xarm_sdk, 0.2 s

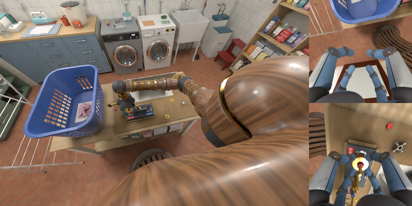R 541 -34 903, 0 0 -100, 67 -74 -1, 44, tips 0 -33 179, 32 0 179, 0 31 179, -32 0 179. L 385 480 1306, 0 0 -100, 34 -94 0, 60, tips 0 40 178, 40 0 178, 0 -40 179, -40 0 178. Base. Head -28 58. Camera 96 -29 1650, 46 -25 -85, -47 -88 0
right.set_servo_cartesian([540.9, -33.7, 903.4, -179.7, 0.0, 42.0])
right.set_gripper_position(193)
right.move_thumb(0.0, -32.6, 179.3)
right.move_index(32.4, 0.1, 178.7)
right.move_middle(0.4, 31.3, 178.7)
right.move_ring(-31.7, 0.2, 179.0)
left.set_servo_cartesian([385.4, 479.6, 1306.3, 179.8, 0.1, 19.8])
left.set_gripper_position(260)
left.move_thumb(0.0, 39.9, 178.5)
left.move_index(39.7, 0.0, 178.4)
left.move_middle(0.0, -39.5, 178.6)
left.move_ring(-39.7, 0.0, 178.4)
base.move(0.0, 0.0, 0.0)
head.move(-28.0, 58.2)

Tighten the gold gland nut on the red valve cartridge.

right.set_servo_cartesian([540.1, -34.0, 903.2, -180.0, -0.1, 19.5])
right.set_gripper_position(129)
right.move_thumb(0.0, -19.8, 173.3)
right.move_index(14.5, 0.8, 170.9)
right.move_middle(-1.7, 13.2, 170.4)
right.move_ring(-12.7, -2.3, 169.9)
left.set_servo_cartesian([385.5, 479.6, 1306.2, 179.8, 0.1, 19.8])
left.set_gripper_position(261)
left.move_thumb(0.0, 40.1, 178.5)
left.move_index(40.1, 0.0, 178.5)
left.move_middle(0.0, -40.1, 178.4)
left.move_ring(-40.1, 0.0, 178.5)
base.move(-0.1, -0.1, 0.0)
